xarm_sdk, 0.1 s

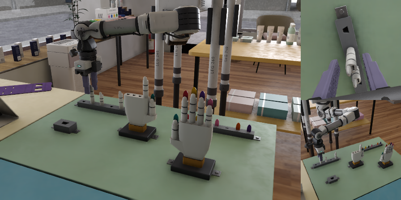R 673 -171 82, -1 0 -100, -100 -7 1, 38. Base. Camera 1477 521 459, -82 -44 -38, -47 88 -1
arm.set_servo_cartesian([672.9, -171.2, 81.6, 179.6, 0.3, -86.1])
arm.set_gripper_position(295)
base.move(0.0, 0.0, 0.0)

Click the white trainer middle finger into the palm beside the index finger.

arm.set_servo_cartesian([672.7, -170.5, 76.9, 179.6, 0.3, -86.1])
